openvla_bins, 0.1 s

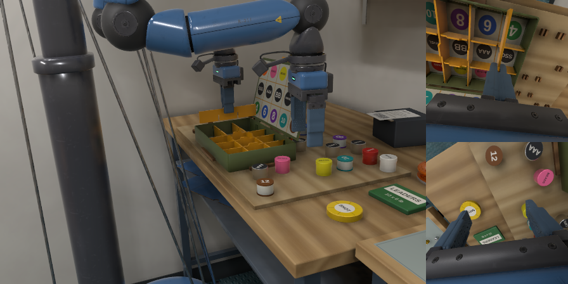R 183 -19 800, 6 95 30, -9 -30 95, 94. L 43 -96 1160, 6 95 31, -32 -28 91, 2. Base. Camera 376, -6 -95 -31

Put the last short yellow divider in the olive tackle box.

128 128 128 128 128 128 255 128 131 128 128 128 128 0 128 128 128
